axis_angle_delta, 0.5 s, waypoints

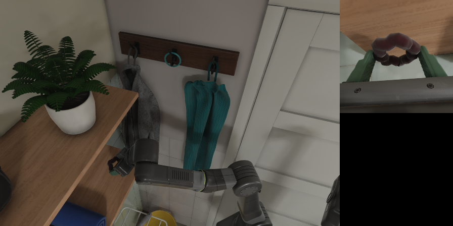R 368 532 1494, 50 37 -78, -60 80 -1, 68. Camera -175 576 2275, 64 -31 -70, -43 -90 0

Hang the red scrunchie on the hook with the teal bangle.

position: 4.1 -14.4 9.9; rotation: 0.29 -0.76 -0.58 29.2; gripper: 6.8
